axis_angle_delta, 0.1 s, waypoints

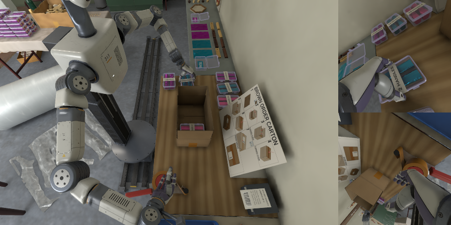R 504 -395 972, 1 100 -2, 12 -2 -99, 70, tips 15 4 124, 21 89 125, 4 89 125, -12 90 122, -27 89 109. L 441 321 831, -9 -16 -98, -93 -33 14, 88, tips 15 5 124, 21 -98 126, 4 -99 125, -13 -99 122, -28 -99 105. Base. Camera 571 -569 1719, -18 54 -82, 97 24 -5

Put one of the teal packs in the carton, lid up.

right position: 0.1 0.0 0.1; gripper: 6.9; thumb: 0.0 0.0 0.0; middle: 0.0 0.0 0.0; ring: 0.0 0.0 0.0; little: -0.1 0.3 -0.1
left position: 0.0 0.0 0.1; rotation: -0.90 0.44 -0.01 0.1; gripper: 7.4; thumb: 0.0 -2.4 0.1; index: 0.0 1.2 0.2; middle: 0.0 0.6 0.1; ring: 0.1 0.4 0.1; little: 0.0 0.4 0.2
base: 0.0 0.0 0.0
